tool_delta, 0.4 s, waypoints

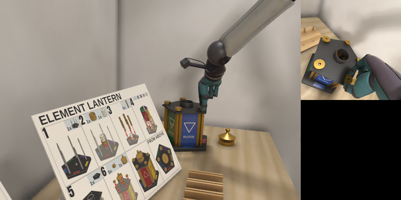R 200 289 993, 0 100 0, 0 0 100, 11, tips 16 29 124, 15 64 125, 7 45 69, -10 42 62, -21 40 56. Base. Camera 1255, 1 26 97, 100 -3 0

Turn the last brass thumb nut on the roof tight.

R501500500500500500501t488501499i512501499r500500500l500500500 B500500500
